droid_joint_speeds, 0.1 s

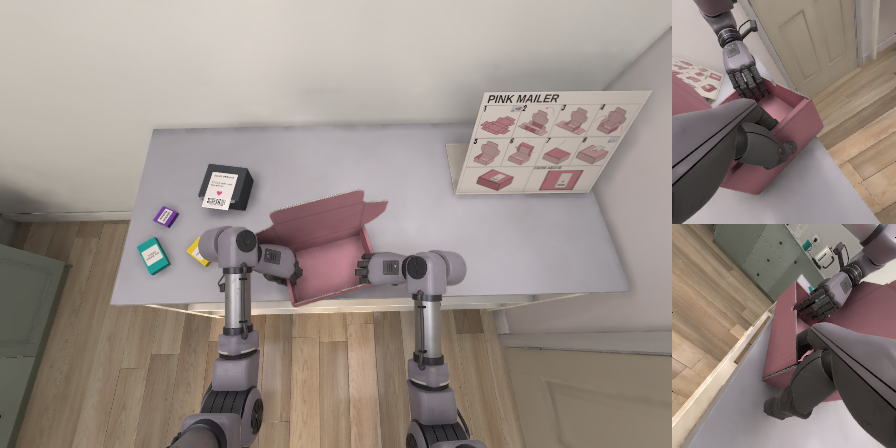R joints -7 -9 110 31 -93 -88, 367 -119 810, 17 4 -98, 4 100 5, 60, tips 15 9 125, 24 84 125, 5 84 125, -14 84 121, -36 84 109. L joints 4 -6 100 34 -108 -81, 368 130 817, -10 -2 -99, 6 100 -2, 0, tips 27 -52 120, 22 -70 129, 5 -65 128, -12 -60 126, -32 -65 111. Torso joints 597. Base. Camera 216 -2 1605, 36 -1 -93, -3 -100 0

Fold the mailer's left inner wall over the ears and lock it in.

[0.01, 0.00, 0.00, 0.00, -0.01, 0.01, 0.38, 0.000, 0.000, 0.000, 0.000, 0.000, 0.000, 0.000, 0.000, 0.000, 0.000, 0.000, 0.000, 0.000, 0.000, 0.000, 0.01, 0.01, 0.02, 0.05, -0.01, -0.02, 1.00, 0.000, 0.000, 0.000, 0.000, 0.000, 0.000, 0.000, 0.000, 0.000, 0.000, 0.000, 0.000, 0.000, 0.000, 0.000, 0.000, 0.000, 0.000, 0.00]
